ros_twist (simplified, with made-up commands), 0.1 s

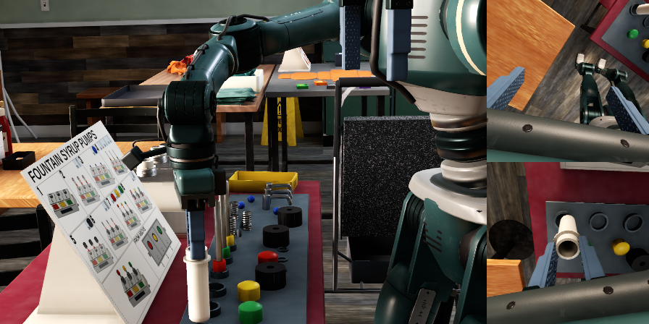R 485 103 135, 0 0 -100, -9 -100 0, 29. L 321 341 409, 0 0 -100, 0 -100 0, 110. Base. Camera 679 1116 499, -25 -94 -23, -96 26 -3

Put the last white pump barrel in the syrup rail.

right_twist: {linear: {x: -0.023, y: -0.203, z: 0.092}, angular: {x: 0.00, y: 0.00, z: 0.00}}
right_gripper: {position: 0.000}
left_twist: {linear: {x: 0.000, y: 0.000, z: 0.000}, angular: {x: 0.00, y: 0.00, z: 0.00}}
left_gripper: {position: 0.110}
cmd_vel: {linear: {x: 0.000, y: 0.000}, angular: {z: 0.00}}
